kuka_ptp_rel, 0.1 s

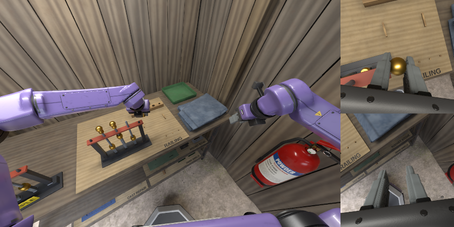R joints 158 89 47 134 56 108 11, 423 -318 315, 43 0 -90, 0 -100 0, 32. L joints 122 33 63 106 67 77 49, 560 100 252, 45 -1 -89, -2 -100 0, 26. Torso joints 816. Base. Head -5 46. Camera 131 -7 683, 69 -6 -72, -9 -100 0

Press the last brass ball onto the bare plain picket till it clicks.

L: PTP_REL {A1 1.74, A2 2.84, A3 -0.75, A4 1.32, A5 0.06, A6 1.17, A7 -0.93}
L: GRIP(0.0)
